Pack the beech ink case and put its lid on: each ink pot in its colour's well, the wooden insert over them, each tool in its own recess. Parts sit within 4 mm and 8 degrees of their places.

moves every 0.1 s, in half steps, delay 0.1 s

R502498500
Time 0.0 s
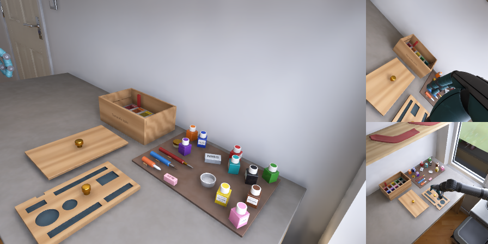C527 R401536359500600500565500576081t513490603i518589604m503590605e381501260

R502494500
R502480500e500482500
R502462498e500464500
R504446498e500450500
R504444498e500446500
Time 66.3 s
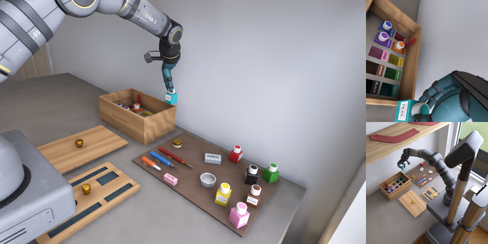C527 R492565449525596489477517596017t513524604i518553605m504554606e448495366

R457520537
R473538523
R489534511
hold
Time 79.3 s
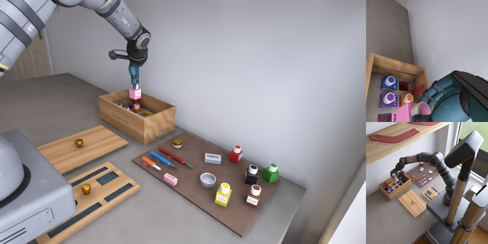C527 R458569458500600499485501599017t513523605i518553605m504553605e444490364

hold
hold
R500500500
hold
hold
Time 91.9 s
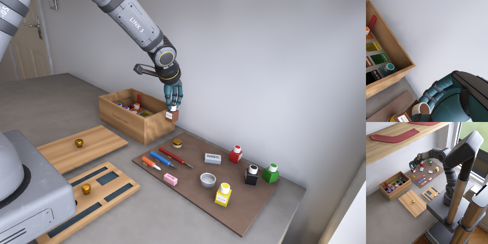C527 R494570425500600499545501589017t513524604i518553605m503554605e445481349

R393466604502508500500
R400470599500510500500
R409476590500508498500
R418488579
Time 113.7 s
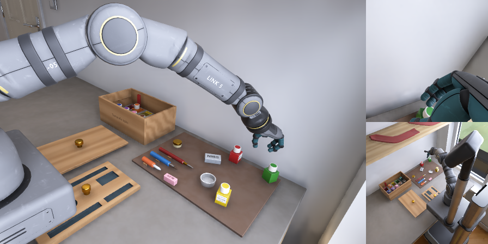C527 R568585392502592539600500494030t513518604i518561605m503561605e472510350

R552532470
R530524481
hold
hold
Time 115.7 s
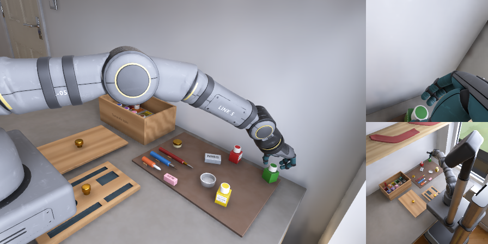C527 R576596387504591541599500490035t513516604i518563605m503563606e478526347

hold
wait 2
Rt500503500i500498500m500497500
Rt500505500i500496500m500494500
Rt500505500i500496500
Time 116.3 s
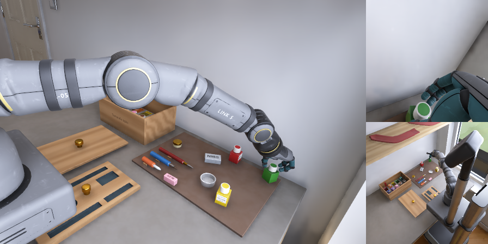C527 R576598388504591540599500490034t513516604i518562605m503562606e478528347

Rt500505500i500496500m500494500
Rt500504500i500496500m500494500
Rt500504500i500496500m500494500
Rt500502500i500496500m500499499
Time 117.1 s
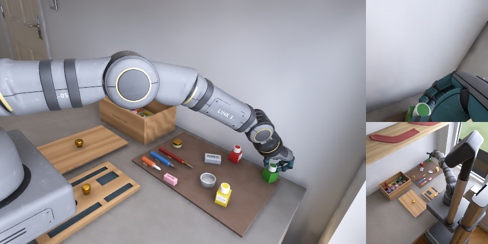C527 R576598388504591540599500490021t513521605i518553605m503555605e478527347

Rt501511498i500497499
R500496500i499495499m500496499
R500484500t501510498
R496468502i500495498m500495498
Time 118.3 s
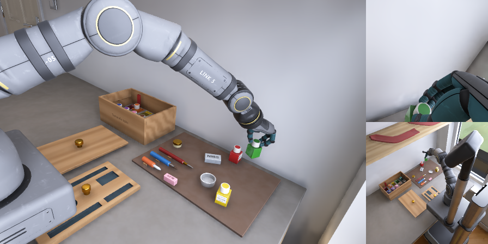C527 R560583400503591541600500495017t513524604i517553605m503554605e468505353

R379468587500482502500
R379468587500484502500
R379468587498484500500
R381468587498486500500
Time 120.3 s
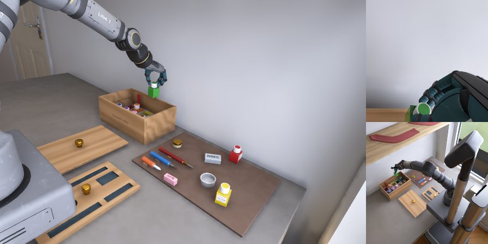C527 R476567463487592538594500533017t513524604i517553605m504554605e419492375

hold
hold
hold
hold
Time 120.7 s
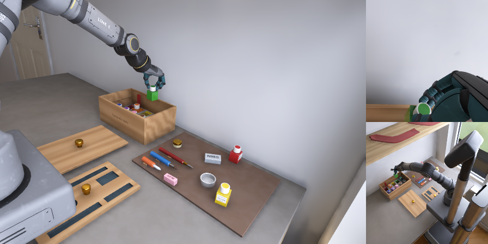C527 R475570463487592538594500533017t513524604i517553605m504554605e418494376

hold
hold
R504498498
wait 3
R502516500496496502500
R504534500492492501500
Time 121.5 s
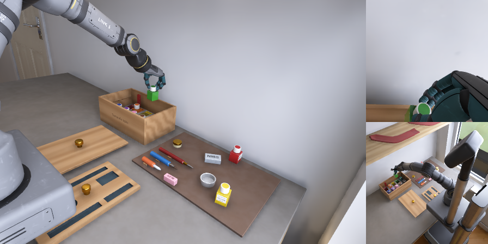C527 R476570463487592538594500533017t513524604i517553605m504554605e418494376

R506560501492492501500
R504574500
R502578500
R500572500
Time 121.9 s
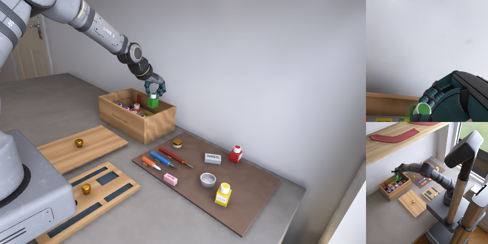C527 R476578464485593534593502536017t513524604i517553605m504554605e421497379

R502556498
R500540498
R502522498
hold
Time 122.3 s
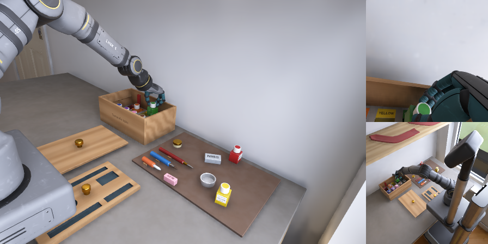C527 R476588464485593534593502537017t513524604i517553605m504554605e422502382

hold
hold
hold
R498500498501500494500
R496502498499500490500
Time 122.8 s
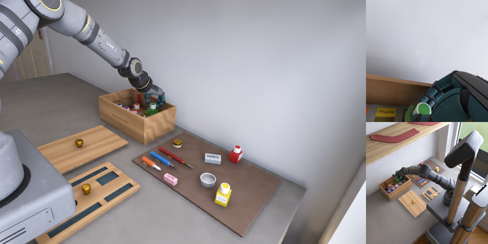C527 R476589464485593534593502536017t513524604i517553605m504554605e423503382

R496506498
R498508498
R500514498500500498500
R502518498
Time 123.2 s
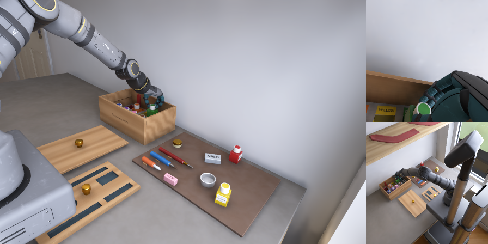C527 R476590463489594533593498537017t513524604i517553605m504554605e419504383

R502524500
R502528500
R500530498
R500528498
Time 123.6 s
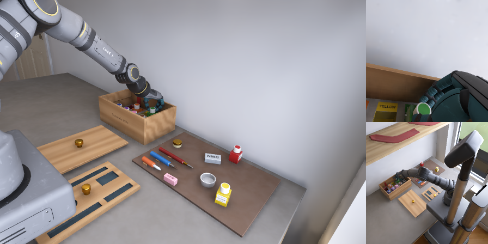C527 R476594464489594534593498537017t513524604i517553605m504554605e420506384

R500520498
hold
hold
hold
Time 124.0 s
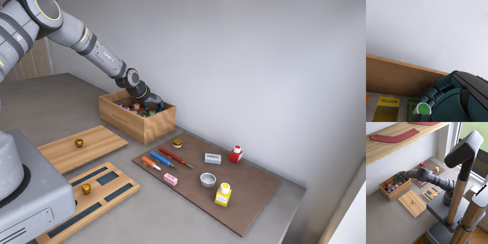C527 R476598463489594534593498537017t513524604i517553605m504554605e420508385

hold
Rt500506499i500496499m500496499
Rt500499500i500499500m500499500
Ri500501500m500501500
Rt500499500i500502500m500502500
Rt500499500i500503500m500503500
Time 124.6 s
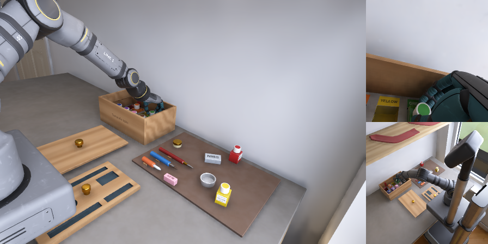C527 R476598463489594534593498537020t513522605i517554605m503555606e420508385

Rt500498500i500503500m500503500
Rt500496500i500505500m500504500
hold
hold
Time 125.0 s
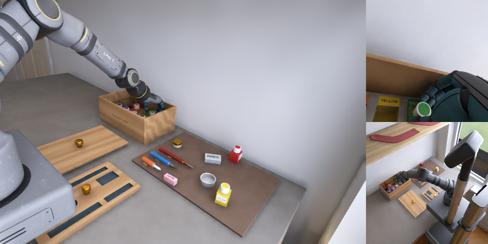C527 R476598463489594534593498537025t513520605i518558605m503559606e420508385

hold
R502484498
R502458498
R505428495
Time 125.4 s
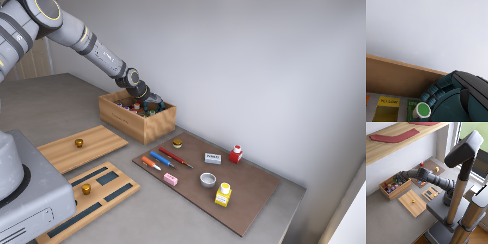C527 R476597463489594534593498537030t513518605i518560605m503561606e420508385

R510406485
R524408463
R542430432498500500500
R559458404496500500500
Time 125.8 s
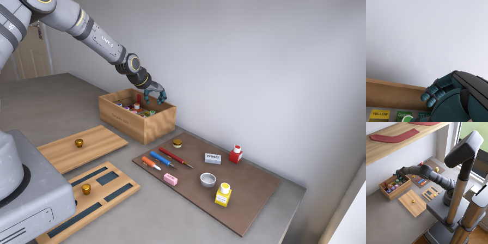C527 R477584460489594534593497537030t513518605i518560605m503561606e420500381

R570480387494500499500
R572494380494500499500
R575500376494500499500
R575504376494498499500
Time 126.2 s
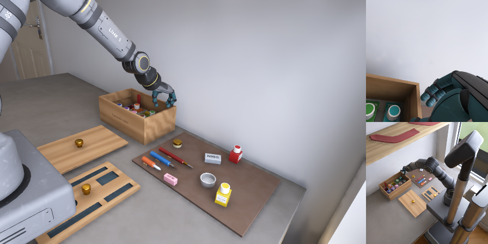C527 R488580443490594531593498536030t513518605i518560605m503561606e427490372

R577504376494498499500
R575504376494500499500
R575504376494500499500
R575506376494500499500
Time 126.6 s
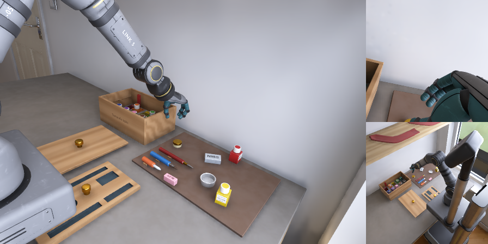C527 R499581423491595528593498537030t513518605i518560605m503561606e439484360

R577506374494500499500
R577506374494500499500
R577504374
R577506374494500499500
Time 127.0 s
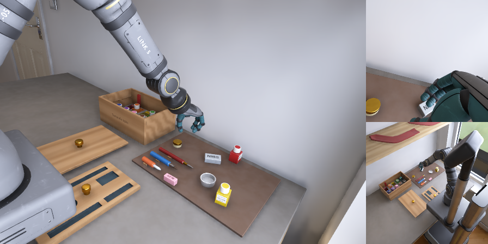C527 R511582403491596525593499537030t513518605i518560605m503561606e449482346

R579506374
R577506374494500497500
R577508376492500497500
R570512383
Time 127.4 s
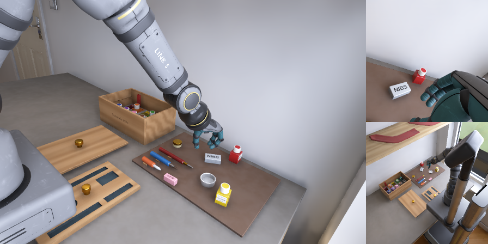C527 R522584384492597522593499537030t513518605i518560605m503561606e457484330

R565516395
R555524412
R545532429
R532532449
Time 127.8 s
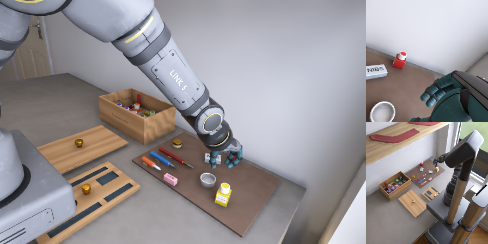C527 R532586367492598520593500537030t513518605i518560605m503561606e462489316

R518524470
hold
hold
hold
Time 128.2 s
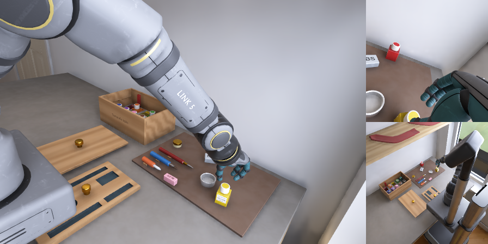C527 R535590362492598520593500537030t513518605i518560605m503561606e465493310

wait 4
R500500502
hold
hold
hold
R498516502498502500500t500497500i500503500m500503500
R498532504
R498544504
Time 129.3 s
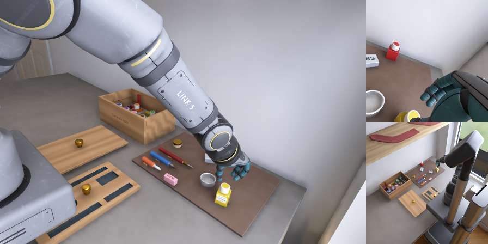C527 R535591362492598520593500537031t513518605i518561605m503561606e465493311

R500544502
R500532500
hold
hold
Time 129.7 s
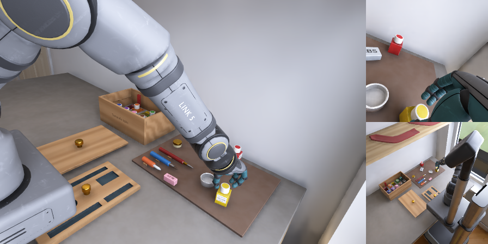C527 R534597363492598519593500536035t513516605i518563605m503563606e468496313

hold
hold
Rt500504500i500497500m500496500
Rt500506500i500495500m500494500
hold
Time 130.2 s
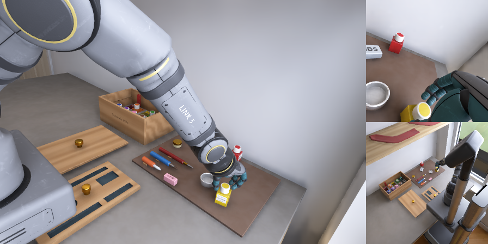C527 R534598362493598519593500536034t513516605i518563605m503563606e468496313

Rt500505500i500495500m500494500
Rt500504500i500495500m500494500
Rt500504500i500495500m500494500
Rt500502500i500495500m500499499
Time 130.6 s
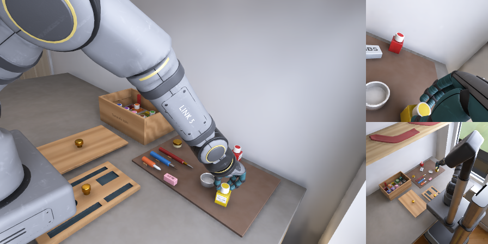C527 R534598362493598519593500536021t513522605i518556605m503556606e468496313

Rt500499500i500495500
Rt500502500i500499500m500497499
Rt500508498i500497499m500495499
Rt501513497i500495498m500494499
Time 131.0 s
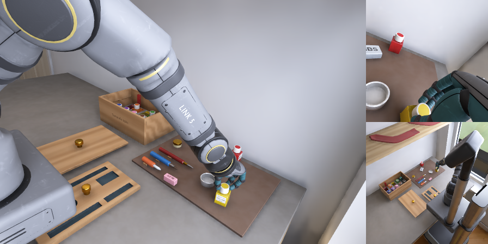C527 R534598362493598519593500536020t513522605i518553606m503555605e468496313

hold
hold
R502492500
R500484504
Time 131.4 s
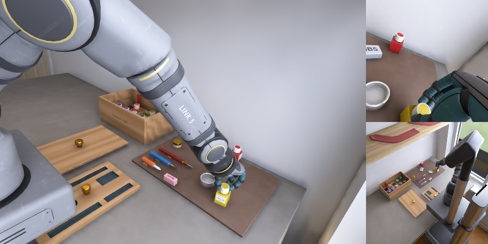C527 R534598362493598519593500536017t513524605i518552605m503554606e468496313

R492468515i499495498
R480454532
R463446558500502500500
R446444582t500512497i500494499m501494498
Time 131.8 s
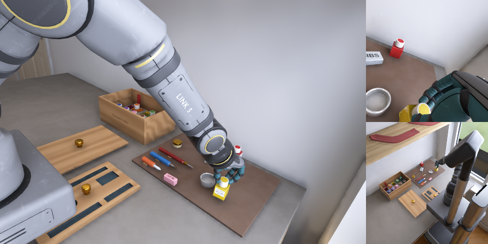C527 R533593365493598519593500536017t513524605i517553605m503554606e466494314

R434448601498506502500t500513496i500493498
R427450612498508500500t500515496i500492498m501493498
R424452618500510500500m500493497
R421454622500508500500t501514496
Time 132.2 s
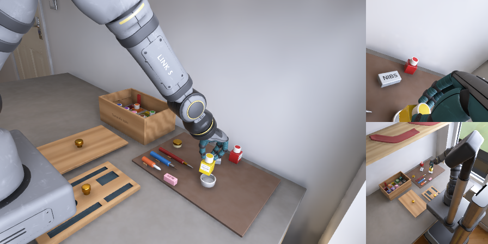C527 R523586381493598519594501533017t513524605i518552605m503554606e458485329

R421456622500508500500
R419456623500506500500
R419456625502506500500
R419454625500506498500
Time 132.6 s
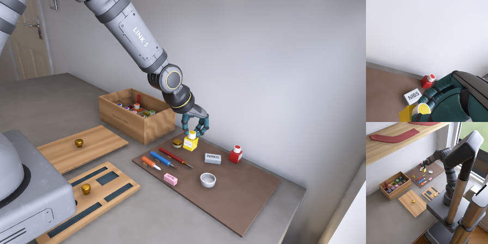C527 R511579400493598519596501529016t513524605i518552605m503554606e444480347

R419456625500506498500
R419456627500506498500
R419456625500506500500
R417456625500506500500e428526548
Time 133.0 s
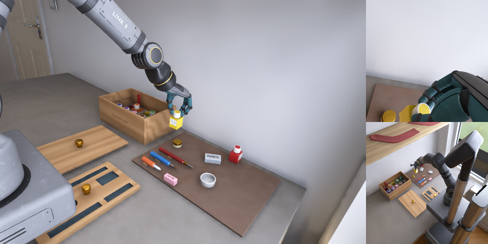C527 R499573420494598520597501525016t513524605i518552605m503554606e429481360

R417458623500506500500e436530545
R417460623500508498500e447534544
R419460623e452538545
R419460621500508498500
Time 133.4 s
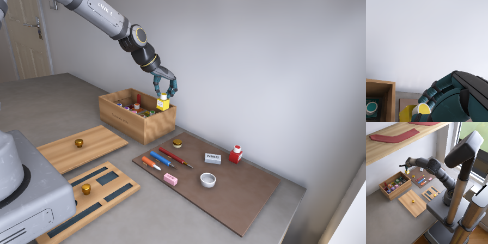C527 R486566439495598519598501522016t513524605i518552605m503554606e419485367

R420464619500508500500
R422470616502510500500
R431482605
R441494588
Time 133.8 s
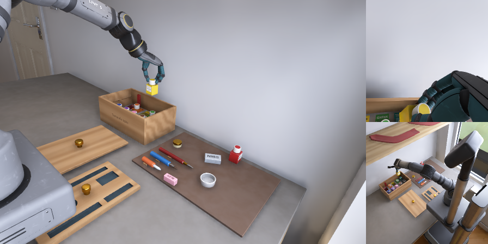C527 R474561459496598520599500517016t513524605i518552605m503554606e413493375

R454516569
R466534552
R478552534
R490558517
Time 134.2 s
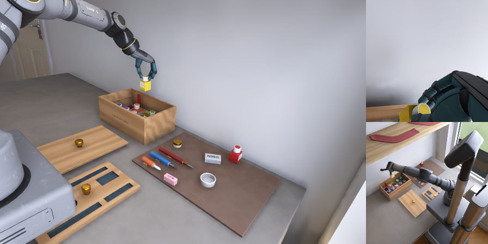C527 R467563470497598520599500516016t513524605i518552605m503554606e413502382

R497546506
hold
hold
hold
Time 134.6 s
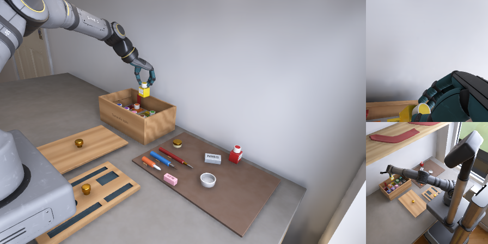C527 R466570471497598520599500516016t513524605i518552605m503554606e413507384

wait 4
R502498496
hold
hold
hold
R504516498494500497500
